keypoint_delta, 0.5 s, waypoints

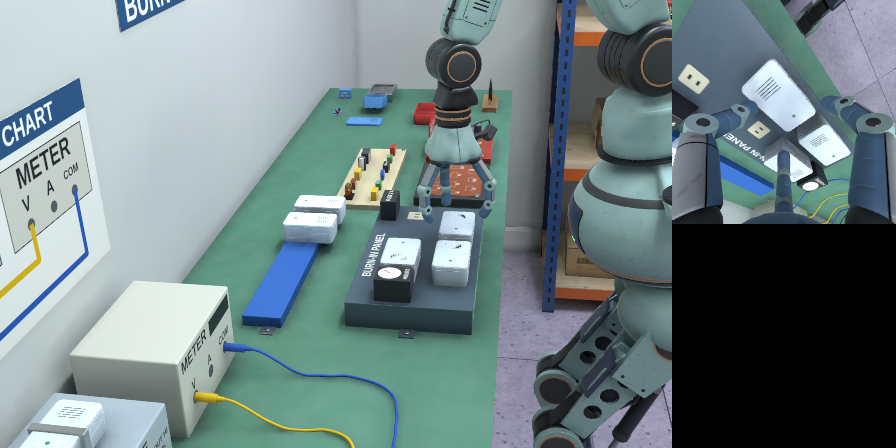R 175 588 1310, 0 100 -4, 13 -4 -99, 84, tips 0 -42 148, 47 27 147, -46 26 147. Base. Camera 706, -2 42 91, 100 5 0

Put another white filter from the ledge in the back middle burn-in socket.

R375498557571498495426503513t500490499i500500500m500500500 B500500500
